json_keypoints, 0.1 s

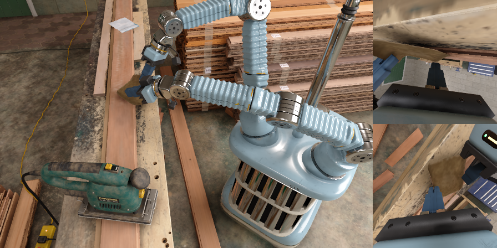R 331 -539 804, 46 -24 -85, 88 21 42, 2. L 427 -518 810, 24 -88 -41, 97 26 0, 0. Camera 913 102 1438, -55 -42 -72, -60 80 -1
{"right": {"points": [275.1, -509.7, 906.2, 321.4, -541.3, 799.6, 340.5, -536.8, 808.7]}, "left": {"points": [398.9, -412.2, 859.1, 437.1, -515.5, 810.5, 417.8, -520.7, 810.5]}}

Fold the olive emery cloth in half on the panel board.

{"right": {"points": [275.8, -508.5, 905.2, 322.8, -539.5, 798.7, 340.4, -535.4, 807.2]}, "left": {"points": [399.3, -413.3, 841.1, 437.8, -516.6, 792.6, 418.3, -521.9, 792.6]}}
